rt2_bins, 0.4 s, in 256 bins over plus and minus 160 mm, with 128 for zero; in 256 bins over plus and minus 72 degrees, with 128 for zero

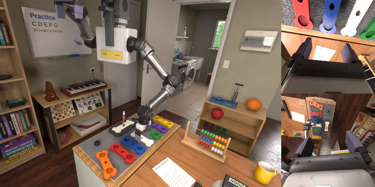R 569 100 817, 0 0 -100, 0 -100 0, 94. L 401 430 148, 0 0 -100, -95 30 0, 87. Base. Camera 1116 670 763, -86 -33 -39, -38 92 6

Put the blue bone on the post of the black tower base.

0 128 128 128 128 128 128 0 129 126 121 128 128 128 19 128 128 128
